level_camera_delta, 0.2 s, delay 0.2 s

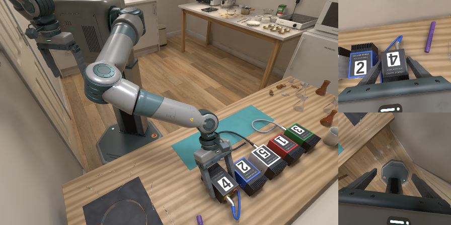R -417 365 652, 0 100 0, -97 0 24, 128. L 170 639 306, 27 87 -42, -85 0 -53, 92. Camera 672, -2 67 74, 100 4 0

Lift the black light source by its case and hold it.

R500500500500500500500 L500498502500500500473
